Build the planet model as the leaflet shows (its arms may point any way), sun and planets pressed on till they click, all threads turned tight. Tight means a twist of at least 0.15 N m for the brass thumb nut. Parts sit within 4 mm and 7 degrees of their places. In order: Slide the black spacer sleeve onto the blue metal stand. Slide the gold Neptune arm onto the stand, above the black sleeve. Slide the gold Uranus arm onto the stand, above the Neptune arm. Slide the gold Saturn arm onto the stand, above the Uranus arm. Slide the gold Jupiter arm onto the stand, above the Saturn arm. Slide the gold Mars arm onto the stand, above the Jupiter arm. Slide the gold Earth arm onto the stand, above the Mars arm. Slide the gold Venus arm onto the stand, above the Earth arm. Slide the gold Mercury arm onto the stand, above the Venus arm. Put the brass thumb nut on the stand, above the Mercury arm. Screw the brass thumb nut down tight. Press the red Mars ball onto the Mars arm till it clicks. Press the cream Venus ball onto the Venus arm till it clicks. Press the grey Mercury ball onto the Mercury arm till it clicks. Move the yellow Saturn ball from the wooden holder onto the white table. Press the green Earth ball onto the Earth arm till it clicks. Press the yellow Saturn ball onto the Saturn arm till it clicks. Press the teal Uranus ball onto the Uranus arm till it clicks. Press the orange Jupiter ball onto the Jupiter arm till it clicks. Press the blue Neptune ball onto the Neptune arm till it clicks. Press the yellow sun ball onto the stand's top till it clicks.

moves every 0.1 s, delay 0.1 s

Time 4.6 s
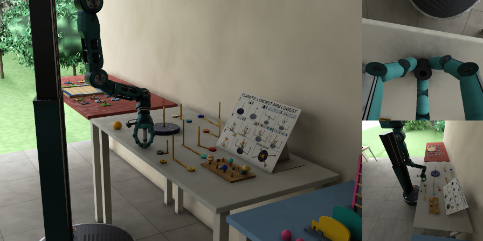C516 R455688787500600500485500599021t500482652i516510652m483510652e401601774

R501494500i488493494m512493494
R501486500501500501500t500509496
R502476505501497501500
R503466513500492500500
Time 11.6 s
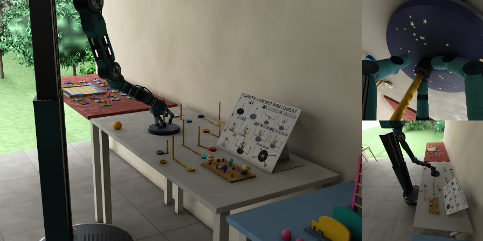C516 R477681860525587542403524508041t500470652i522513650m474515652e413597793

R500484497i516509504
R500475498
R500470500i497498500
R500470501i490494499
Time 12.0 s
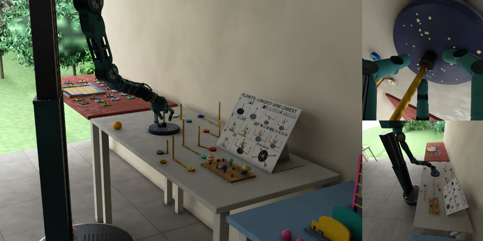C516 R477673859525588541403524508053t500470652i538522654m474515652e409599788

R501473501495501503500i489493498
R502475502488501507500
R502475504484500509500
R501476504483499510500
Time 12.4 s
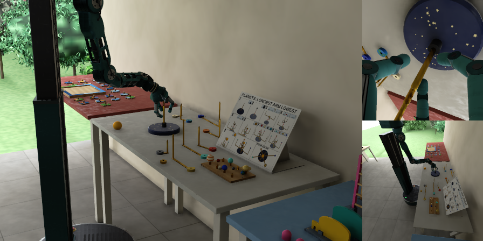C516 R477662859520593531402519507045t500470652i527516652m474515652e411598791

R501477503483499510500
R502476503483500510500
R501474502485500509500
R501472502489500507500
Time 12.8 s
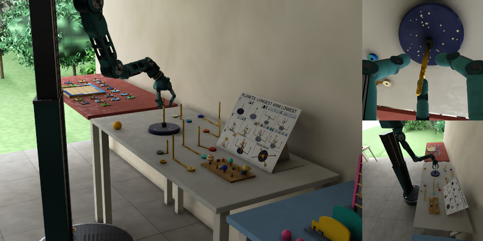C516 R477652860505600508400505503044t500470652i527516652m474515652e419592803

R500471501494500504500
R500471500
R500472499
R500473499
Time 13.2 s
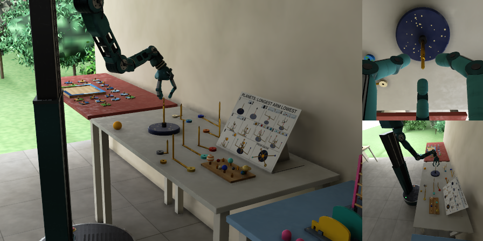C516 R477641860500600500400500503044t500470652i527516652m474515652e421590806

R501478500
R501484501
R500491500
hold
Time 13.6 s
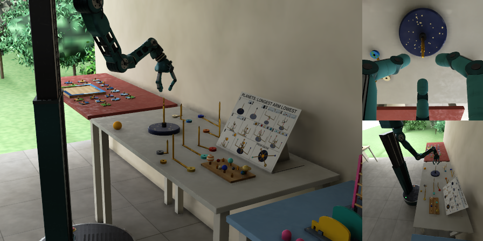C516 R477631860500600500400500503044t500470652i527516652m474515652e422589807

hold
R500500500
B505500503
B515500511
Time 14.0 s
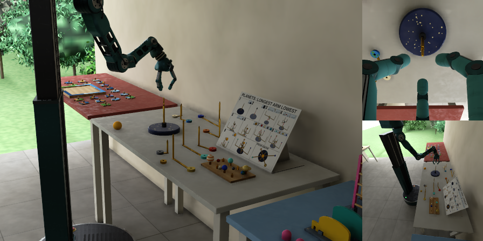C516 R477630860500600500400500503044t500470652i527516652m474515652e423589808

B527500520
B538501529
B548502536
R503502502 B557502541
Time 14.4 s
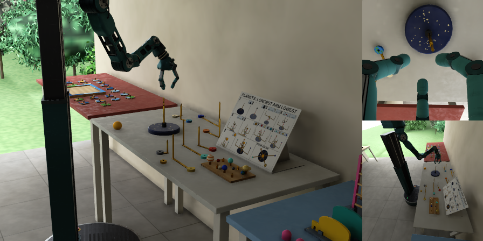C516 R483630868500600500400500496044t500470652i527516652m474515652e435589814

B562502544
B565503547
B565503548
B563503545
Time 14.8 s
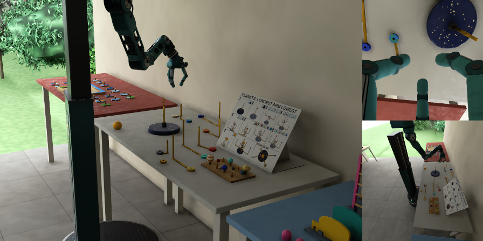C516 R495630888500600500402500483044t500470652i527516652m474515652e455589828

R499500500 B559502542
B552502537
B543502531
B533501524
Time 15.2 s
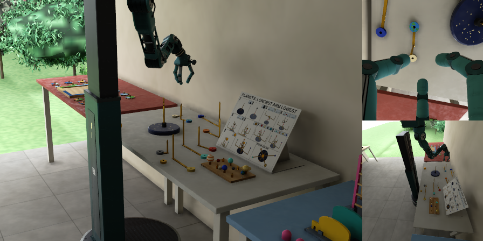C516 R503631906500600500404500471044t500470652i527516652m474515652e469589841

B521501514
R499498498
hold
R498498497
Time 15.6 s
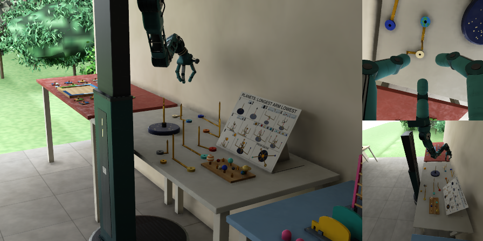C516 R506631912500600500405500468044t500470652i527516652m474515652e473589844

hold
hold
hold
hold
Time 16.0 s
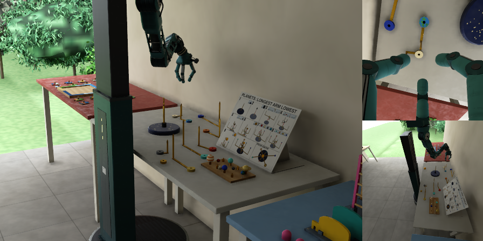C516 R505630911500600500405500468044t500470652i527516652m474515652e473589844

R499500500
hold
hold
R501492501500502500500t500498500i501501500m498501500 B500500500
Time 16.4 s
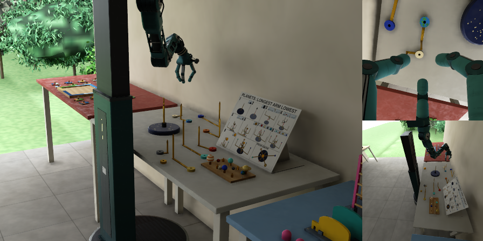C516 R505630912500600500405500467044t500470652i527516652m474515652e473589844

R503482503500505500500
R506472509500509500500
R509465516499513500500
R512461522499518500500
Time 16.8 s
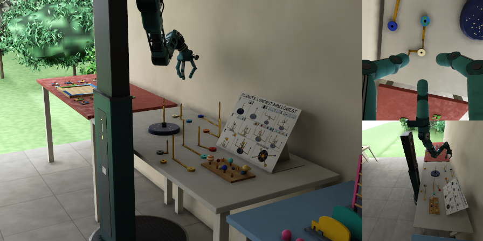C516 R507622914500600500403500477048t500468652i528516652m472516652e475584851

R515459527500521500500
R517459529500523500500
R517459528500522500500
R516463526500519500500
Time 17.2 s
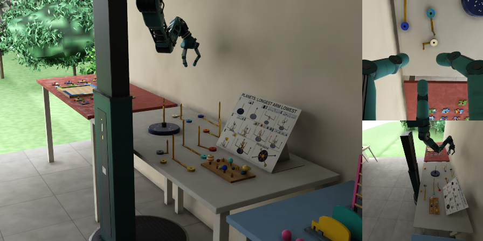C516 R513604925500600500400500508048t500468652i528516652m472516652e480565868

R514470523500515500500
R509488515500510500500
R505505508500506500500
R502509503
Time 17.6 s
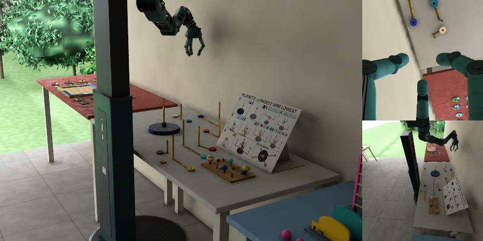C516 R518595933500600500404500527048t500468652i528516652m472516652e484550876

hold
R500501500
hold
hold
R500502500
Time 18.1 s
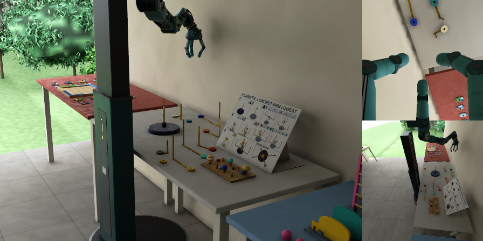C516 R519597934500600500404500529048t500468652i528516652m472516652e484549877

R500506500e500506500
R500510500e500511500
R500514500e500515500
R500516500e500517500
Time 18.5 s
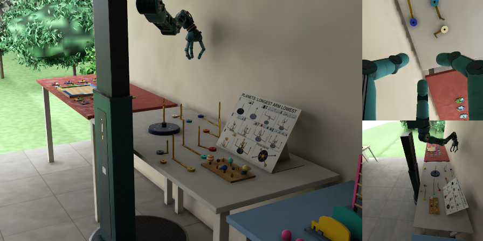C516 R519601934500600500404500529048t500468652i528516652m472516652e484553877

R500521500e500520500
R500524500e500522500
R500527500e500524499
R500525500e500523499
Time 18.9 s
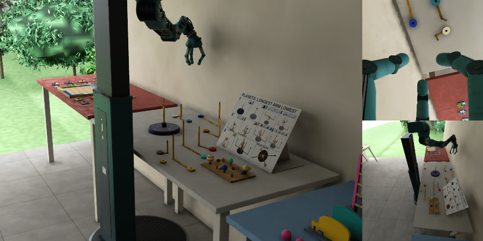C516 R519611934500600500404500529048t500468652i528516652m472516652e484562877

R500522500e500522500
R500521500e500522500
R500522499e500523500
R500522499e500522500
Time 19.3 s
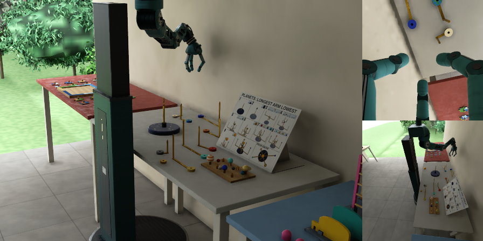C516 R519621934500600500404500529048t500468652i528516652m472516652e484572877

R500520500e500520500
R500519500e500520500
R500521500e500521500
R500521500e500521500
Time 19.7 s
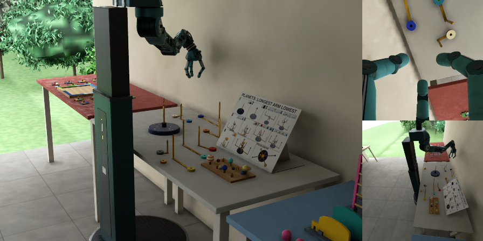C516 R519630934500600500404500529048t500468652i528516652m472516652e484581877

R500522500e500521500
R500520500e500521500
R500520500e500521500
R500521500e500521500
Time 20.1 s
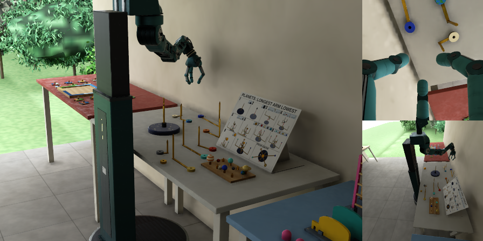C516 R519638934500600500404500529048t500468652i528516652m472516652e484587877

R500520500e500521500
R500521500e500522500
R500522500e500522500
R500522500e500522500
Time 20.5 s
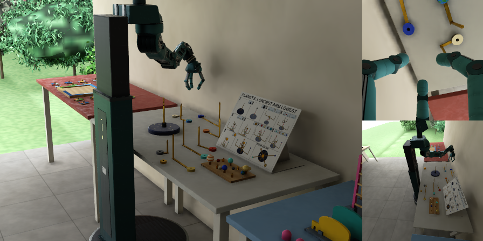C516 R519649934500600500404500529048t500468652i528516652m472516652e484599877

R500523500e500522500
R500522500e500522500
R500522500e500522500
R500521500e500522500
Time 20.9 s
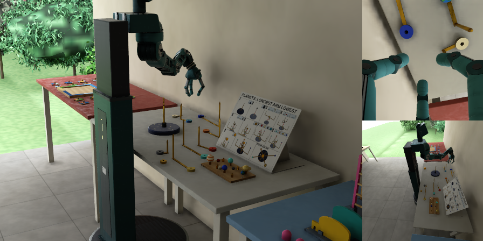C516 R519658934500600500404500529048t500468652i528516652m472516652e484609877

R500521499e500522500
R500520499e500521500
R500520500e500520500
R500520500e500520500
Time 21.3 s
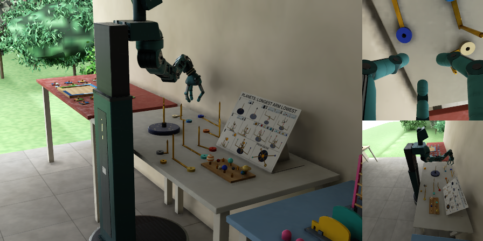C516 R519667934500600500404500529048t500468652i528516652m472516652e484618877

R500519500e500520500
R500517500e500520500
R500513500e500517501
R500508500e500511501
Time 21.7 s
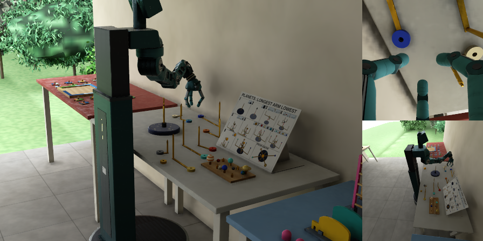C516 R519674934500600500404500529048t500468652i528516652m472516652e484624877

hold
hold
hold
hold
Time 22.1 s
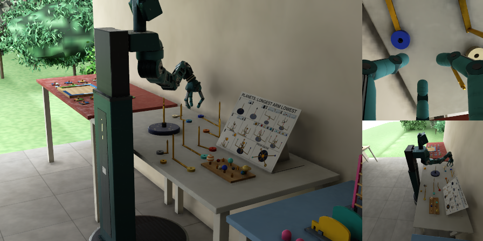C516 R519675934500600500404500529048t500468652i528516652m472516652e484627877

R505504498
R511506496
R516508495
R518508495
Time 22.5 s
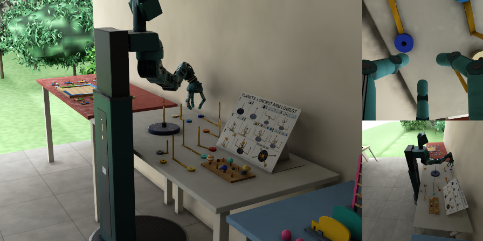C516 R522677933500600500404500529048t500468652i528516652m472516652e485627876

R516507496
R512505497
R506503498500499499500
R502501499
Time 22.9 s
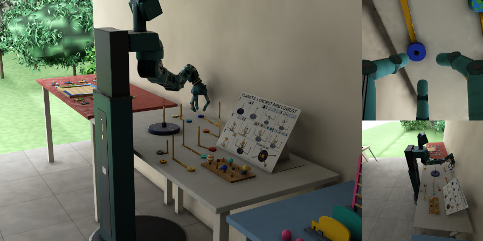C516 R528680931500600500404500528048t500468652i528516652m472516652e489628875

hold
hold
R505506497501501500500
R509513494
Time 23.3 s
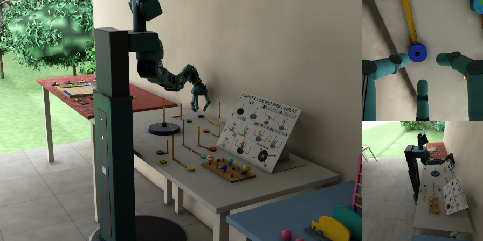C516 R529680931500600500404500528048t500468652i528516652m472516652e489629874

R508517495500501500500
R505518497500501500500
R502516499
R500514499
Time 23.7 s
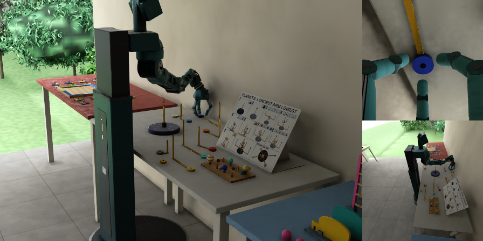C516 R531688929500600500404500530048t500468652i528516652m472516652e490630873

R499507500
R499503500
hold
hold
Rt500505501i496498501m504498501
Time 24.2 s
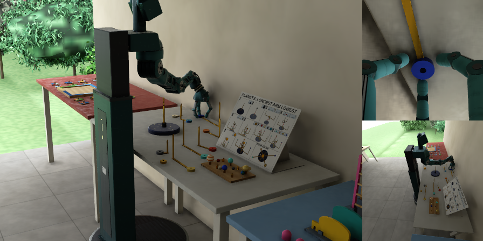C516 R531689929500600500404500529048t500468652i528516652m472516652e490630873

Rt500510500i491495500m509495500
Rt500506498i492495498m508495498
Rt500519492i475486488m525486488
Rt500529484i465480475m535480475
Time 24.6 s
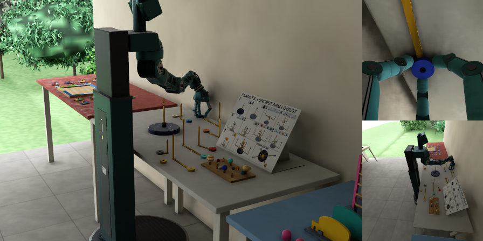C516 R531689930500600500404500530030t500476651i520512651m480512651e490631873

Rt500530484i465480474m536479474
R500499500
R500494499i466480475
R500491499
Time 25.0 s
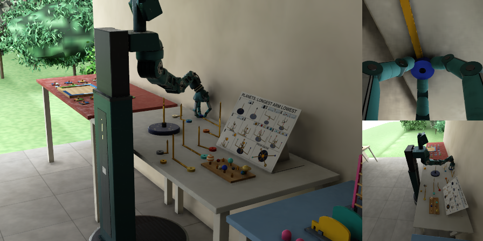C516 R531688929500600500404500529028t500478651i519511650m481511650e490631873

R500494499500501500500
hold
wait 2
R500499500
R500496500e500496500
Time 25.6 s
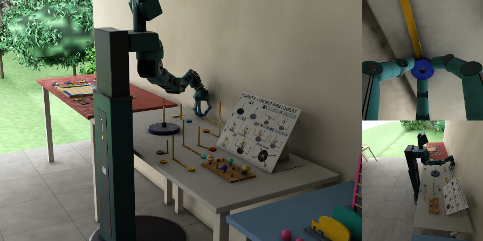C516 R531687929500600500405500530028t500478651i519511650m481511650e490631873

R500492500e500492500
R500488500e500487500
R499485500e500484500
R500481500e500481500
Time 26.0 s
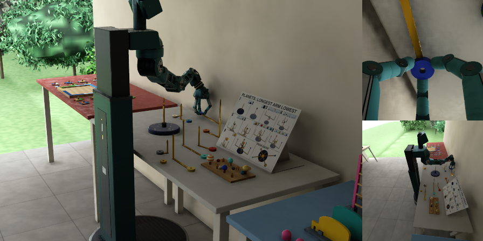C516 R531683929500600500405500530028t500478651i519511650m481511650e490626873

R500477500e500480500
R500474500e501479500
R500477499e500480500
R500478500e500479500
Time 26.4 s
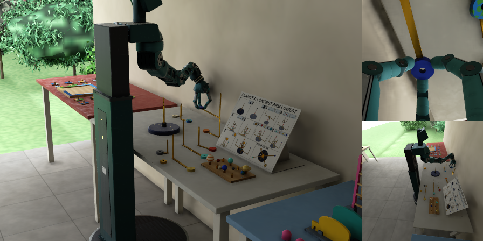C516 R531673929500600500405500530028t500478651i519511650m481511650e490617873

R500479500e500479500
R500479500e500479500
R500479500e500479500
R500480500e500480500
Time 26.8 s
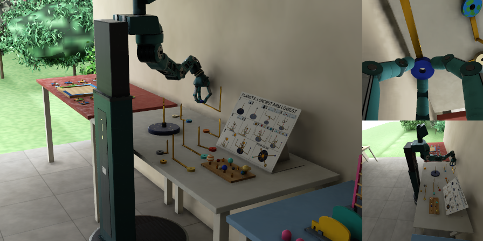C516 R531664929500600500405500530028t500478651i519511650m481511650e490608873

R500481500e500480500
R500482499e500480500
R500480499e500479500
R500477500e500478500
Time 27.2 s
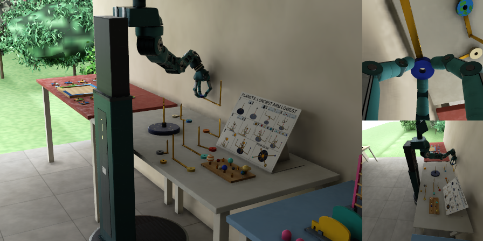C516 R531655929500600500405500530028t500478651i519511650m481511650e490600873

R500478500e500478500
R500478500e500478500
R500479500e500478500
R500478500e500479500
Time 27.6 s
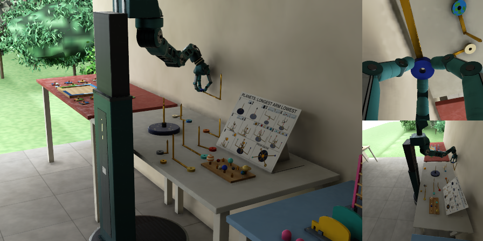C516 R531646929500600500405500530028t500478651i519511650m481511650e490590873

R500479500e500479500
R500480500e500479500
R500479500e500479500
R500480500e500480500
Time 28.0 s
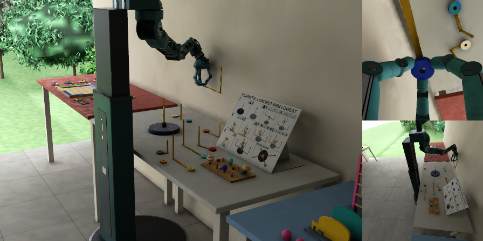C516 R531637929500600500405500530028t500478651i519511650m481511650e490581873

R500479500e500480500
R500481499e500480500
R500479500e500479500
R500480500e500480500
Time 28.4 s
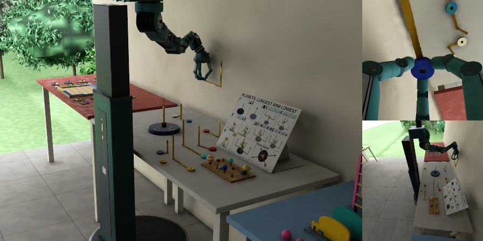C516 R531628929500600500405500530028t500478651i519511650m481511650e490573873

R500480500e500481500
R500482499e500481500
R500480499e500479500
R500478500e500477500
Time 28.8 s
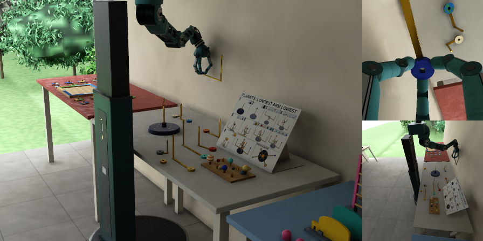C516 R531620929500600500405500530028t500478651i519511650m481511650e490564873

R500478500e500478500
R500480500e500479500
R500484500e500480500
R500488500e500483500
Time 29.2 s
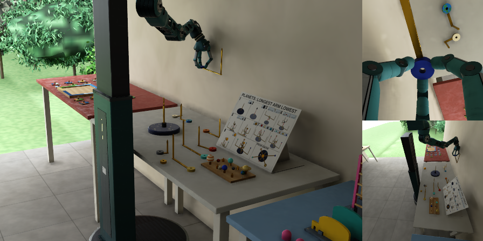C516 R531611929500600500405500530028t500478651i519511650m481511650e490555873

R500492500e500490500
Re500496500
hold
R500499500
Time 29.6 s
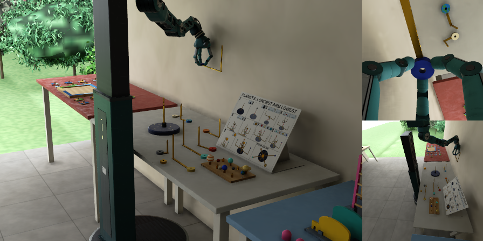C516 R531609929500600500405500530028t500478651i519511650m481511650e490552873

hold
hold
R499493495500499501500
R497488489499498501500
R494491478499498500500
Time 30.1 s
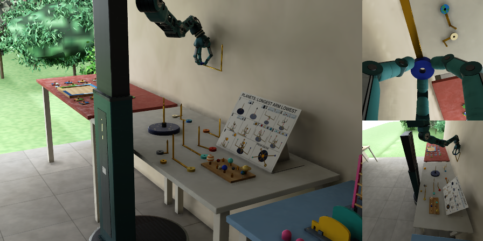C516 R531607928500600501404500529028t500478651i519511650m481511650e490554872

R491497467500497500500
R488505458500495500500
R487510454499494500500
R487513452499493500500
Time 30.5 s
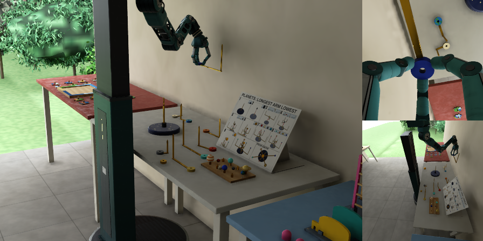C516 R526607914500600501403500524028t500478651i519511650m481511650e487570862

R487513452499493500500
R486514452499493500500
R484514454499492501500
R478513458499492501500
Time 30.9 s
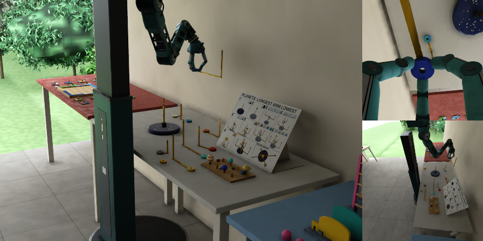C516 R519613891500600500401500512028t500478651i519511650m481511650e479589841

R471513462499492500500
R464514468499492500500
R460513473499492500500
R458513475499492500500
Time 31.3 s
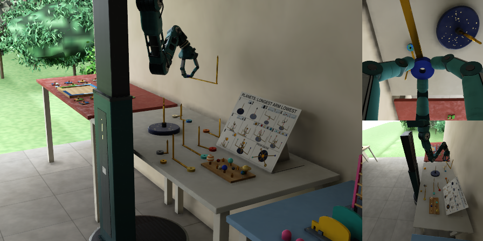C516 R506618878500600500400500501028t500478651i519511650m481511650e472596828

R458513476500493500500
R458514476500494501500
R459515476499494501500
R465517479499495501500t500529483i466480475m534480475
